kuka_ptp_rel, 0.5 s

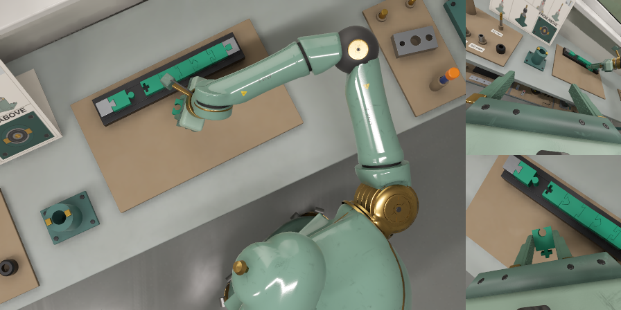R joints 127 33 -105 107 -114 75 24, 591 -84 91, 35 22 -91, 52 -85 0, 36. L joints -2 56 82 144 -110 113 -10, 366 378 232, 76 -34 -55, -22 -94 27, 110. Torso joints 152. Base. Camera 308 -3 1363, 9 -7 -99, -68 -73 -1

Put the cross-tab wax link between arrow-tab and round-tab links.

R: PTP_REL {A1 -4.74, A2 -7.52, A3 2.77, A4 -21.52, A5 14.02, A6 -1.66, A7 -37.16}
R: GRIP(26.3)
